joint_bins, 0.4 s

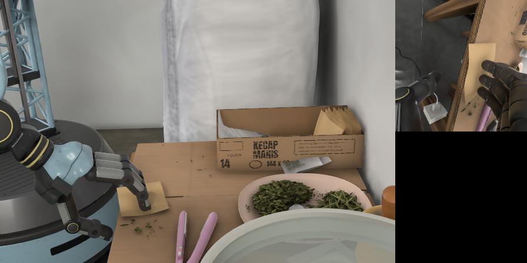R joints 26 69 2 101 82 41 -164, 705 -93 -10, 33 58 -74, 37 64 67, 74, tips 0 -51 176, 30 46 178, 0 46 178, -30 46 178. Torso joints 319. Camera 1434 -544 519, -68 61 -41, 68 73 -5

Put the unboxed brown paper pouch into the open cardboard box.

130 127 124 130 130 139 123 70 128 139 128 128 116 128 128 117 128 128 116 128 127
